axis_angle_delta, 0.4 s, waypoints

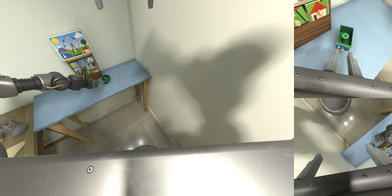R 441 30 570, 0 0 -100, 0 100 0, 110. L 669 341 64, 66 -24 -71, -35 -94 0, 23. Base. Camera 120 -4 638, 55 -3 -84, -6 -100 0

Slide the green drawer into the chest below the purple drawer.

right position: 0.0 0.0 0.0
left position: 1.8 -0.7 -3.5; rotation: -0.55 0.59 0.59 0.1
base: 0.0 0.0 0.0
